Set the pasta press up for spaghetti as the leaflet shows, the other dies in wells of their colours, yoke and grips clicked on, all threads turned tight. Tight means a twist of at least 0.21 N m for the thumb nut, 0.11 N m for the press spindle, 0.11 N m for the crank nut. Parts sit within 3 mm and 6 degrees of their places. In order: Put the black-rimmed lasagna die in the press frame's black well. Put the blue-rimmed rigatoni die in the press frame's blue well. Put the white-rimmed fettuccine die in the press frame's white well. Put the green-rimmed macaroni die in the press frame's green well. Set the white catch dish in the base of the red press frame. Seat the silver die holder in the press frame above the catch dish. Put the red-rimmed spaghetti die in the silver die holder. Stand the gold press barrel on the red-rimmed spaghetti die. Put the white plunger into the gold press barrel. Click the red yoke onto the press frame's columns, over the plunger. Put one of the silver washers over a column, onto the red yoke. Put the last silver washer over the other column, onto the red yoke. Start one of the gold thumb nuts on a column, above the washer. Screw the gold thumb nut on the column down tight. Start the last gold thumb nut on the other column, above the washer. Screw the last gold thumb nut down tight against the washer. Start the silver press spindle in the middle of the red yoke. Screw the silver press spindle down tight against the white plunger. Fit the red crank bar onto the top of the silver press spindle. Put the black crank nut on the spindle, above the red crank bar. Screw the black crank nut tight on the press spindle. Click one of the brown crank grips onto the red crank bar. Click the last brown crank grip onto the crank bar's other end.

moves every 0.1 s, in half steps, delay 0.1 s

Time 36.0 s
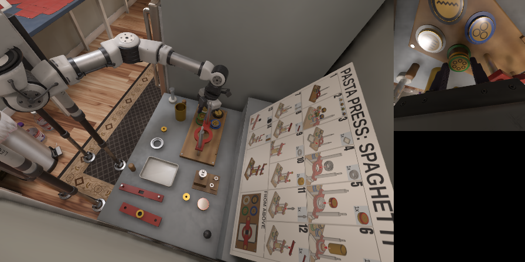C557 R518667383481597488552500415045e443602412

R498520498
R498520500
R498514500
R500512500
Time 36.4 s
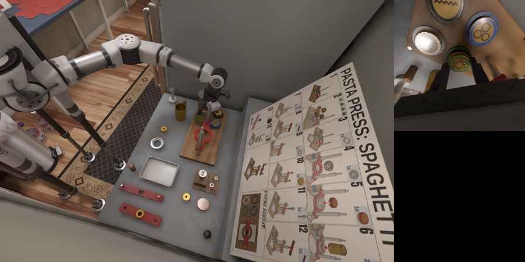C557 R518671382481597488552500415045e443604412

R500512500
R500510498
R500506498
R500502500
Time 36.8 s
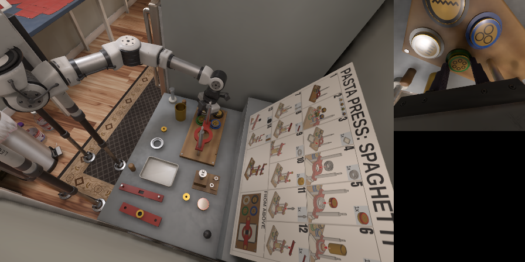C557 R518673382481597488552500415045e443605411

hold
hold
R500502500500500500510
hold
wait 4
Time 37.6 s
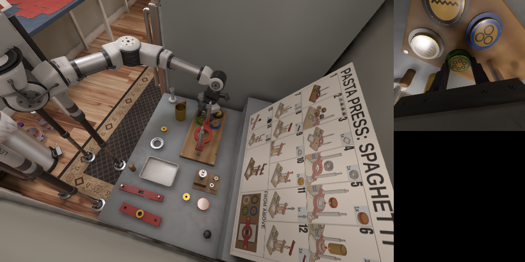C557 R518674382481597488552500415045e443605411

hold
hold
hold
hold
R500484500
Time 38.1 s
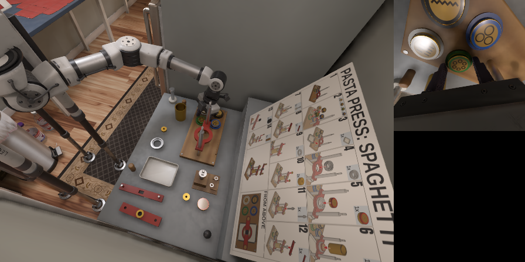C557 R518674382481597488552500415055e443605411

R500460500500498500500
R502430500502494498500
R502404502504490498500
R502388502504488498464
